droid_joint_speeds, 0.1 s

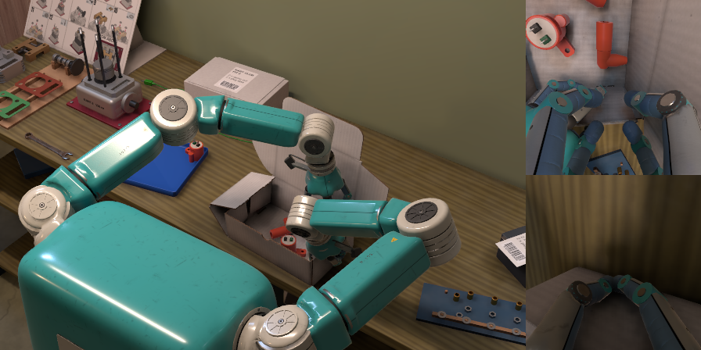R joints 102 45 -98 118 64 -76 -30, 472 -136 29, 48 -11 -87, -56 73 -40, 15, tips 0 -6 125, 6 0 125, 0 23 121, -24 0 122. L joints 116 13 -92 60 114 -73 -72, 505 -92 120, 11 -12 -99, 76 65 1, 32, tips 0 23 123, 23 0 123, 0 -23 123, -22 0 123. Torso joints 328. Base. Camera -624 -695 1296, 63 43 -64, 56 -83 -1

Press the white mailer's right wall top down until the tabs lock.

[0.00, 0.00, 0.00, 0.00, 0.00, 0.00, 0.00, 1.00, 0.000, 0.000, 0.000, 0.000, 0.000, 0.000, 0.000, 0.000, 0.000, 0.000, 0.000, 0.000, 0.00, 0.00, 0.00, 0.00, 0.00, 0.00, 0.00, 0.77, 0.000, -0.019, 0.000, -0.026, 0.000, 0.000, 0.000, 0.024, -0.001, 0.022, 0.000, -0.004, 0.000, 0.000, 0.000, 0.00]
